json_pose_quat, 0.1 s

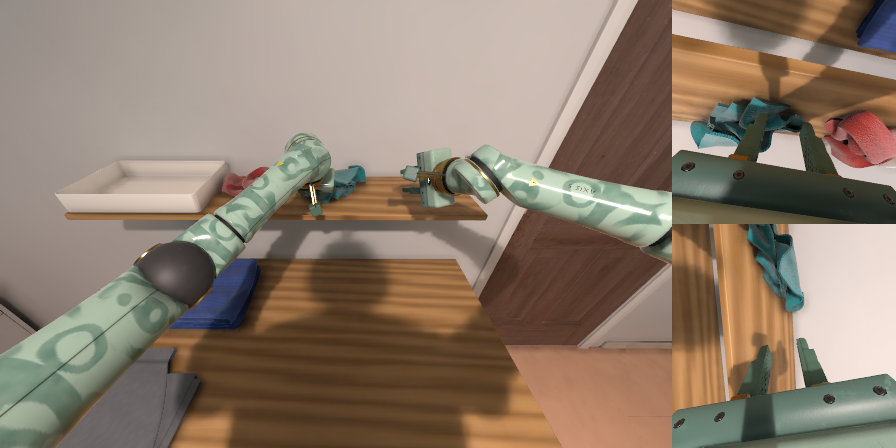R 650 -172 1271, 84 31 -45, 42 16 89, 32. L 711 65 1206, 68 6 -73, 0 100 7, 41. Base. Head 0 36. Camera 117 0 1525, 81 0 -58, 0 -100 0
{"right": {"position": [0.650, -0.172, 1.271], "rotation": [0.302, 0.483, 0.700, 0.431], "gripper": 0.032}, "left": {"position": [0.711, 0.065, 1.206], "rotation": [0.368, 0.012, 0.929, 0.034], "gripper": 0.041}, "base": [0.000, 0.000, 0.000], "head": [-0.001, 0.621]}

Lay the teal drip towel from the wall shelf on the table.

{"left": {"position": [0.713, 0.066, 1.204], "rotation": [0.365, -0.046, 0.930, 0.018]}, "head": [-0.001, 0.622]}
